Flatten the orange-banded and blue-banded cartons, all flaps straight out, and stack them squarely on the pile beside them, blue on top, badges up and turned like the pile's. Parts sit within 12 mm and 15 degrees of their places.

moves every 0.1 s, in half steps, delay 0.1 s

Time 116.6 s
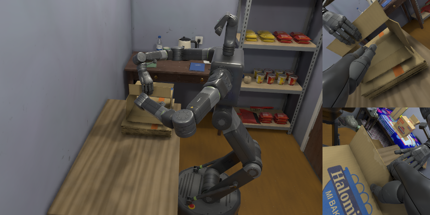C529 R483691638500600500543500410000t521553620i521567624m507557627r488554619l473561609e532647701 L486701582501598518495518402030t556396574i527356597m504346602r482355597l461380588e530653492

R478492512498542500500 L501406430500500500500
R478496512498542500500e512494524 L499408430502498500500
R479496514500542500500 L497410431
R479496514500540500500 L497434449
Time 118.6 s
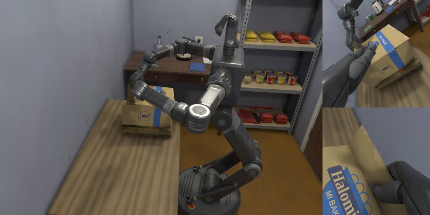C529 R466690642501600500417500444000t521553620i521567624m507557627r488554619l473561609e539638714 L485676561501598519496519402030t556396574i527356597m504346602r482355597l461380588e542640483

hold
hold
hold
hold
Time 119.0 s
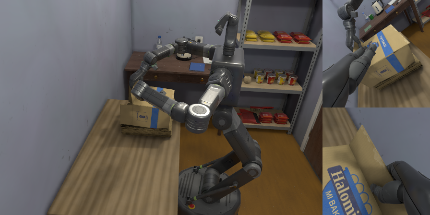C529 R465690641500600499414500449000t521553620i521567624m507557627r488554619l473561609e539636713 L485676561501598519496519402030t556396574i527356597m504346602r482355597l461380588e542640483

hold
hold
L504496501
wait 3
R499512504
R495524514
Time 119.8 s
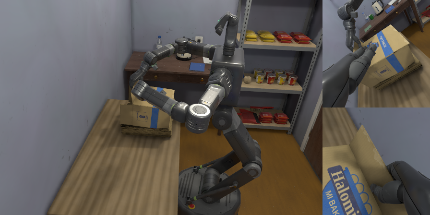C529 R465690641500600499414500449000t521553620i521567624m507557627r488554619l473561609e539636713 L486675561501598519496519402030t556396574i527356597m504346602r482355597l461380588e542640483

R499526546
R506520579500500500500
R510522597
R510536597
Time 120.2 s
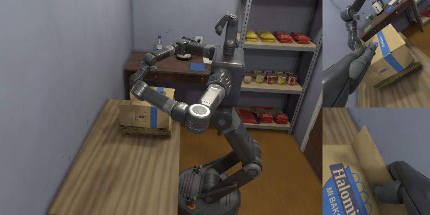C529 R465694649500600499414499449000t522553620i520567624m507556626r488554619l473561609e542639717 L485675561501598519496519402030t556396574i527356597m504346602r482355597l461380588e542640483

R508552589e536520534
R508564580
R509576570
R507578562
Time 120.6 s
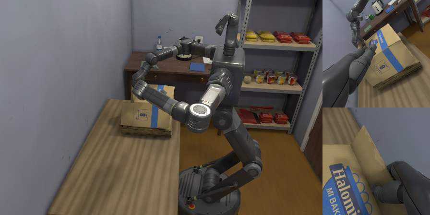C529 R466702668500600499414499449000t522553620i520567624m507556626r488554619l473561609e550643725 L486675561501598519496519402030t556396574i527356597m504346602r482355597l461380588e542640483

R507580552
R505584546
R504582534
R503572520e499530490
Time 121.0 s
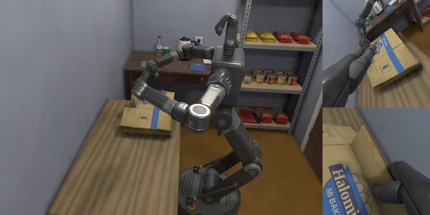C529 R467719679501600499414500449000t522553620i520567624m507556626r488554619l473561609e554652727 L486675561501598519496519402030t556396574i527356597m504346602r482355597l461380588e542640482

R502554510
R501536506
R503518503
R502504501
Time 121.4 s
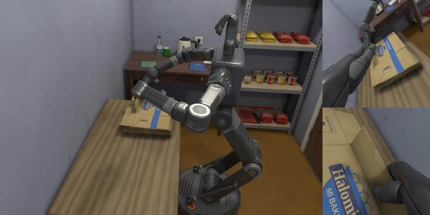C529 R467732682501600499414500449000t522553620i520567624m507556626r488554619l473561609e554657725 L485675561501598519496519402030t556396574i527356597m504346602r482355597l461380588e542640482

hold
hold
R502498501
R502494501
R507496502
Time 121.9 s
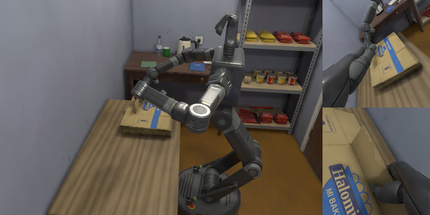C529 R467732682500600499414500449000t522553620i520567624m507556626r488554619l473561609e554657725 L486675561501598519496519402030t556396574i527356597m504346602r482355597l461380588e542640483

R511500503
R511502503
R507502502
hold
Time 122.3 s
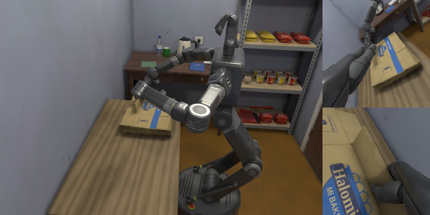C529 R468732682500600499414500449000t522554620i520567624m507556626r488554619l473561609e555657726 L486675561501598519496519402030t556396574i527356597m504346602r482355597l461380588e542640483

hold
Rt499522486i500488496m498487493
Rt499508496i500496499m499496498
Rt500499500i500501500m500501500r500501500l500501500 L502498501
Rt500499500i500501500m501502500r500502500l500502500
Rt500498500i500501500m501502500r500503500l500503500
Rt499498500i500502500m501502500r500503500l500503500
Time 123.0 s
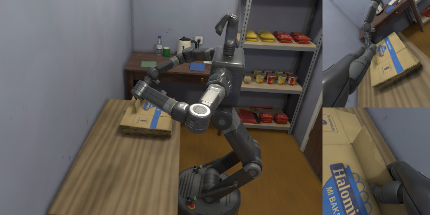C529 R468732682500600499414500449000t523552621i520569624m507558626r488555619l473562609e555657726 L486675561501598519496519402030t556396574i527356597m504346602r482355597l461380588e542640482

Rt498491501i500506500m501507500r500506501l500506500
Rt495474503i500512501m500515499r500512502l500510500
Rt494470503i500515501m499513499r500512502l500512500
Rt495478502i500510500m498511499r500512501
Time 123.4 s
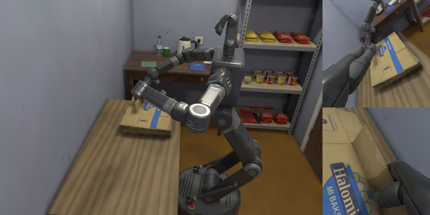C529 R469733682500600499414500449022t520536623i521579625m507568626r488564621l473571609e555657726 L486675561501598519496519402030t556396574i527356597m504346602r482355597l461380588e542640482

Rt497489501i500505500m498504500r500508500l500504500
hold
Rm499500500
Ri500499500
Rt499500500
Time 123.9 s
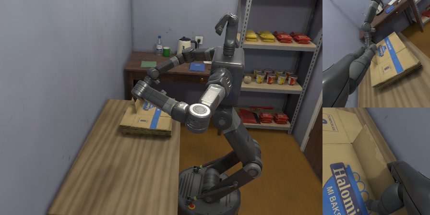C529 R468733682500600499414500449045t515519624i521586625m504574625r488574621l473577609e555657726 L486675561501598519496519402030t556396574i527356597m504346602r482355597l461380588e542640482

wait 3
R502496501
R502482501
R500468502
R494466501501510504500
R489476499499524504500
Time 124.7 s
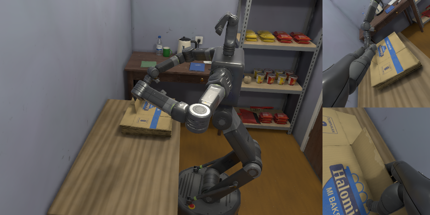C529 R468730682500600499414500449045t515519624i521586625m504574625r488574621l473577609e555656726 L486675561501598519496519402030t556396574i527356597m504346602r482355597l461380588e542640482

R485484498500534506500
R481484497498538509500
R481486497498538509500
R481486497498540509500
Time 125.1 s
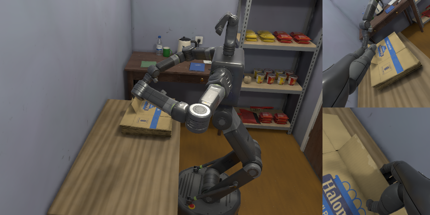C529 R465726682496600499405496468045t515519624i521586625m504574625r488574621l473577609e555655727 L486675561501598519496519402030t556396574i527356597m504346602r482355597l461380588e542640482

R481486499500540508500
R481486499500540508500e490516486
R481486499498540509500i500498500e485516483
R479490497498538509500i500497500e482518478
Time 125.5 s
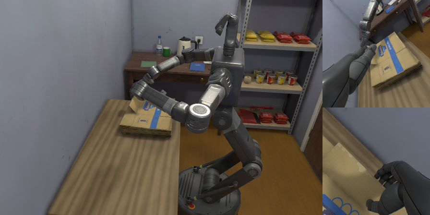C529 R460723681490600501401490495045t515519624i521586625m504574625r488574621l473577609e554658724 L486676561501598519496519402030t556396574i527356597m504346602r482355597l461380588e542640482

R466506503500526506500i500496500e474514470
R450520506i500495500e467514461
R451536508i500495500e469516460
R462540505i500495500
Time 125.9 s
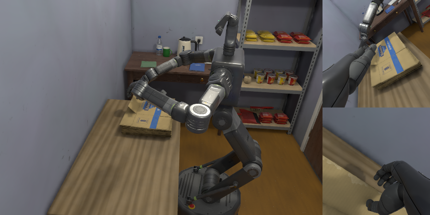C529 R453724681487599502402486514043t515519624i521581625m504574625r488574621l473577609e549661719 L486675561501598519496519402030t556396574i527356597m504346602r482355597l461380588e542640482

R479536505i500496500
R491526504i500496500
R497522503
R498520500
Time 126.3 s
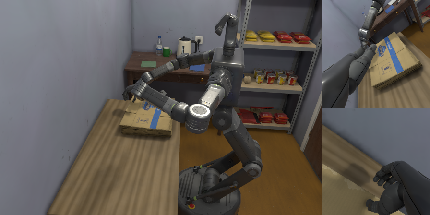C529 R447732682487599502402487514041t515519624i521576625m504574625r488574621l473577609e545664713 L486676561501598519496519402030t556396574i527356597m504346602r482355597l461380588e542640482

hold
hold
hold
Rt501500500
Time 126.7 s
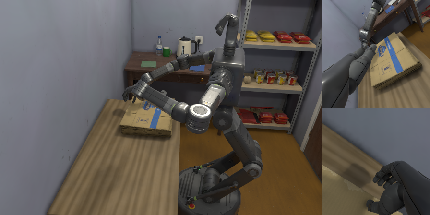C529 R447733682487599502402486513040t514519624i521574625m504574625r488574621l473577609e545665712 L486675561501598519496519402030t556396574i527356597m504346602r482355597l461380588e542640483

Rt502500500
R503510503
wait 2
R503464503
R505418505
R516386515e516444546
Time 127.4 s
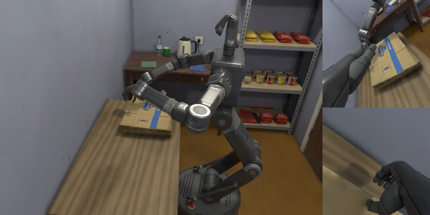C529 R447729682487599502402487514040t516519624i521574625m504574625r488574621l473577609e545665712 L486676561501598519496519402030t556396574i527356597m504346602r482355597l461380588e542640483

R537392524e528442555
R560408541t499500500
R575430553
R586444563
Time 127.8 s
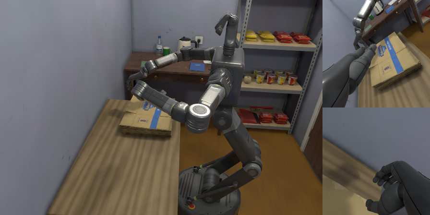C529 R455709688486599502402486514040t515519624i521574625m504574625r488574621l473577609e551654723 L486675561501598519496519402030t556396574i527356597m504346602r482355597l461380588e542640482

R590450564
R592454563
R590456564
R578464555e582470539
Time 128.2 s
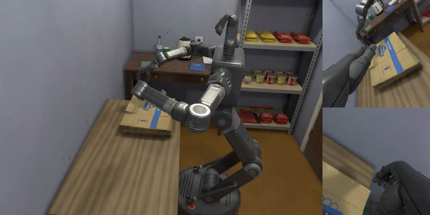C529 R473699701486599502402486514040t515519624i521574625m504574625r488574621l473577609e568648737 L486675561501598519496519402030t556396574i527356597m504346602r482355597l461380588e542640482

R560470543e565472527
R537482524
hold
hold
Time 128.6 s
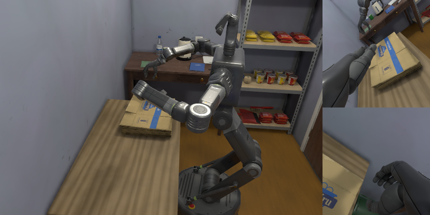C529 R483694708486599502402486514040t515519624i521574625m504574625r488574621l473577609e582644743 L486675561501598519496519402030t556396574i527356597m504346602r482355597l461380588e542640482

hold
hold
hold
hold
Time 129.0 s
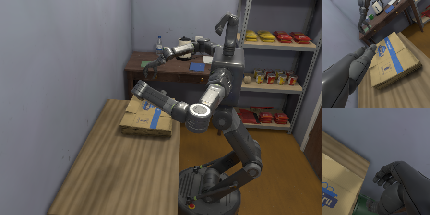C529 R483695708486599502402486514040t515519624i521574625m504574625r488574621l473577609e582643743 L486675561501598519496519402030t556396574i527356597m504346602r482355597l461380588e542640482

hold
hold
hold
hold
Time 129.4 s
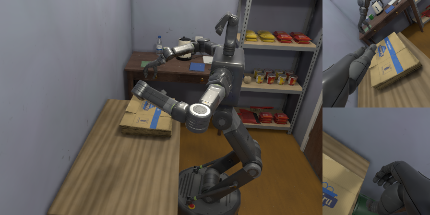C529 R483695708486599502402486514040t515519624i521574625m504574625r488574621l473577609e582643743 L486675561501598519496519402030t556396574i527356597m504346602r482355597l461380588e542640482

hold
hold
hold
hold
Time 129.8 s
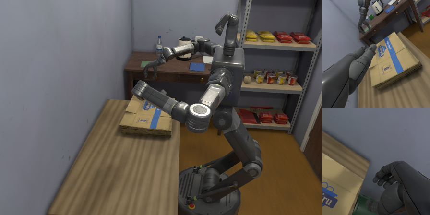C529 R483695708486599502402486514040t515519624i521574625m504574625r488574621l473577609e582643743 L486675561501598519496519402030t556396574i527356597m504346602r482355597l461380588e542640482

done
